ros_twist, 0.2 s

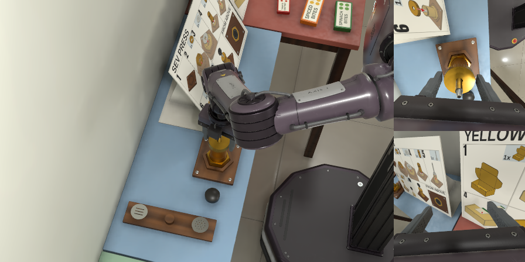R 462 -483 207, 54 54 -65, 52 -82 -25, 110. L 442 133 118, 0 0 -100, -96 27 0, 67. Camera 329 955 1500, 11 -52 -85, -97 -22 1

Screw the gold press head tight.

right_twist: {linear: {x: 0.000, y: 0.000, z: 0.000}, angular: {x: 0.00, y: 0.00, z: 0.00}}
right_gripper: {position: 0.110}
left_twist: {linear: {x: 0.003, y: 0.002, z: -0.002}, angular: {x: 0.01, y: 0.01, z: 1.96}}
left_gripper: {position: 0.067}
